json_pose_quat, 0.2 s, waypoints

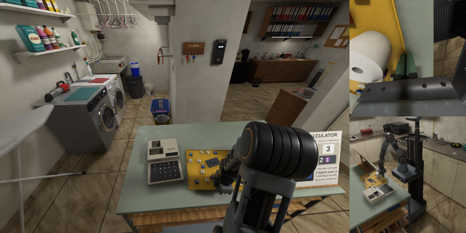R 315 -106 20, -1 -1 -100, -100 10 1, 3. Base. Camera 28 159 702, 82 -7 -57, -9 -100 0
{"arm": {"position": [0.315, -0.106, 0.020], "rotation": [0.005, 0.671, -0.741, 0.000], "gripper": 0.003}, "base": [0.000, 0.000, 0.000]}

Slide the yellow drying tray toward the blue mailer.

{"arm": {"position": [0.315, -0.106, 0.021], "rotation": [0.004, 0.671, -0.742, -0.001], "gripper": 0.000}}
